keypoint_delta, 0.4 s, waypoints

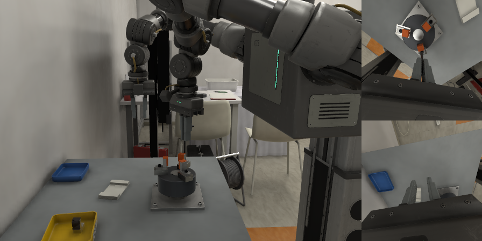R -147 254 1085, 0 100 0, 99 0 10, 26. L 15 277 897, 0 100 0, -57 0 82, 4. Base. Camera 457, 0 25 97, 100 0 0

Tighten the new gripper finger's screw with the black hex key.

R500500500 L496500502494500480506500522 B500500500
